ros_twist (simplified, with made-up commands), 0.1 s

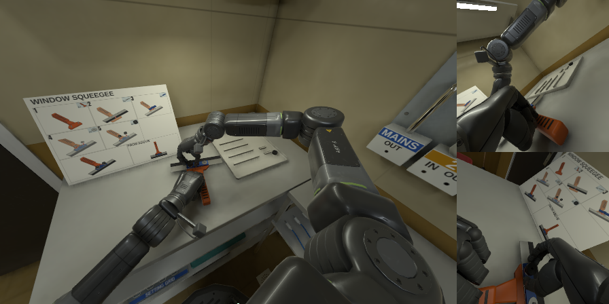R 541 -233 836, -1 0 -100, 81 59 -1, 30, tips 15 24 124, 24 69 125, 5 69 125, -9 40 63, -22 39 59. L 421 -218 831, 32 -52 -79, -41 68 -61, 0, tips 21 -44 80, 17 -51 125, 6 -44 74, -10 -40 66, -22 -39 60. Base. Head -39 36. Camera 122 -56 1302, 55 -50 -67, -62 -78 8

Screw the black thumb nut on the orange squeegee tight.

right_twist: {linear: {x: 0.000, y: 0.000, z: 0.000}, angular: {x: 0.02, y: 0.01, z: 0.17}}
right_gripper: {position: 0.022}
right_thumb: {thumb_x: -0.003, thumb_y: 0.012, thumb_z: -0.001}
right_index: {index_x: 0.000, index_y: -0.013, index_z: 0.000}
right_middle: {middle_x: 0.000, middle_y: 0.000, middle_z: 0.000}
right_ring: {ring_x: 0.000, ring_y: 0.000, ring_z: 0.000}
right_little: {little_x: 0.000, little_y: 0.000, little_z: 0.000}
left_twist: {linear: {x: 0.000, y: 0.000, z: 0.000}, angular: {x: 0.00, y: 0.00, z: 0.00}}
left_gripper: {position: 0.000}
left_thumb: {thumb_x: 0.000, thumb_y: 0.000, thumb_z: 0.000}
left_index: {index_x: 0.000, index_y: 0.000, index_z: 0.000}
left_middle: {middle_x: 0.000, middle_y: 0.000, middle_z: 0.000}
left_ring: {ring_x: 0.000, ring_y: 0.000, ring_z: 0.000}
left_little: {little_x: 0.000, little_y: 0.000, little_z: 0.000}
cmd_vel: {linear: {x: 0.000, y: 0.000}, angular: {z: 0.00}}
head: {pan: 0.00, tilt: 0.00}
